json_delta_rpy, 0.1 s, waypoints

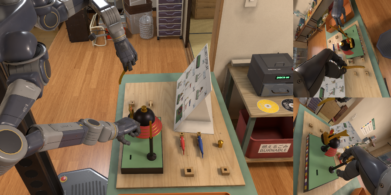R 366 -232 191, 33 6 -94, 70 66 28, 32, tips 15 23 124, 24 70 125, 6 70 125, -10 41 66, -21 39 60. L 400 74 319, 15 32 -94, -24 93 28, 0, tips 15 -37 125, 24 -51 126, 6 -51 126, -10 -41 60, -21 -40 55. Base. Camera 310 -951 975, 13 77 -63, 98 -19 -3

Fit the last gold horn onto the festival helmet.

{"right": {"position": {"x": -0.4, "y": -0.3, "z": -0.1}, "rotation": {"roll": 0.2, "pitch": 0.0, "yaw": -0.6}, "grip": 0.34, "thumb": {"thumb_x": 0.1, "thumb_y": -0.1, "thumb_z": 0.0}, "index": {"index_x": 0.0, "index_y": 0.1, "index_z": 0.0}, "middle": {"middle_x": 0.0, "middle_y": 0.1, "middle_z": 0.0}, "ring": {"ring_x": -0.1, "ring_y": 0.0, "ring_z": -1.6}, "little": {"little_x": 0.3, "little_y": -0.1, "little_z": 0.0}}, "left": {"position": {"x": -1.0, "y": -16.4, "z": 1.3}, "rotation": {"roll": -1.9, "pitch": -1.7, "yaw": 13.0}, "grip": 0.01, "thumb": {"thumb_x": 1.3, "thumb_y": -7.6, "thumb_z": -2.5}, "index": {"index_x": -1.0, "index_y": 3.6, "index_z": -1.2}, "middle": {"middle_x": -0.6, "middle_y": 3.5, "middle_z": -2.0}, "ring": {"ring_x": -0.1, "ring_y": -0.2, "ring_z": -0.1}, "little": {"little_x": 0.8, "little_y": -0.2, "little_z": 0.6}}, "base": {"forward": 0.3, "left": -0.1, "turn_left": 0.0}}
